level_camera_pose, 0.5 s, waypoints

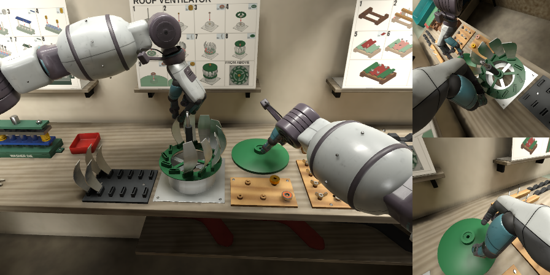R 206 506 724, -35 84 41, 75 0 66, 38, tips 21 18 153, 22 98 154, 8 54 93. L -91 394 724, -33 92 21, -89 -38 26, 0, tips 22 -45 154, 26 -63 155, 9 -56 79. Base. Camera 574, -2 55 84, 100 3 0
R552626431465584541575500566038t500500500i500500500m500500500 L477599431467592521411462526000t500500500i500500500m500500500 B500500500

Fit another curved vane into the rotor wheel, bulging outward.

Rt501501500i500499500m500501499 L478597431467592521411462526009t500509499i498485501m500501508
